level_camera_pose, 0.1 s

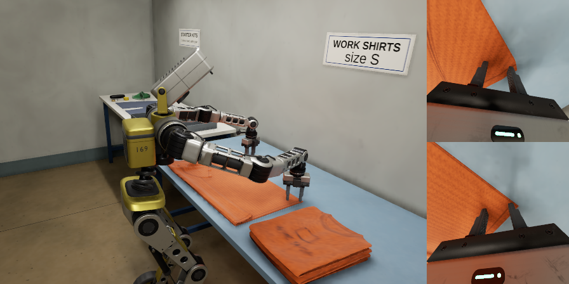R 379 709 1233, 1 100 0, 99 -1 -16, 45. L 232 709 1713, 0 100 0, 74 0 67, 43. Base. Camera 724, 1 34 94, 100 -2 0
R595677558501600500599499484045 L558677678500600500574500567043 B500500500

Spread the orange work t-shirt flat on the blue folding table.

R593678558500600500599500484042 L557678678500600500574500567040
